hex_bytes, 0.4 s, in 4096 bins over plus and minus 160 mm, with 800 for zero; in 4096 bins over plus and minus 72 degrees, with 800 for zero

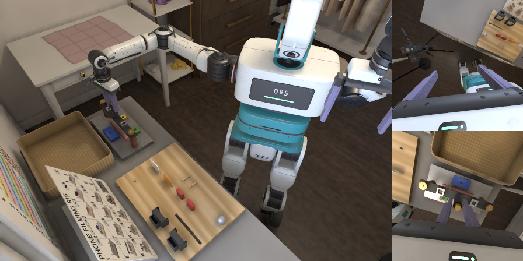R -390 871 926, 0 100 0, -78 0 62, 32. L 398 516 490, 0 100 0, -95 0 32, 128. Base. Camera 1052, -1 75 67, 100 1 0

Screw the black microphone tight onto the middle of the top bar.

8097EC7FF801801318C07800800800800800800000800800800
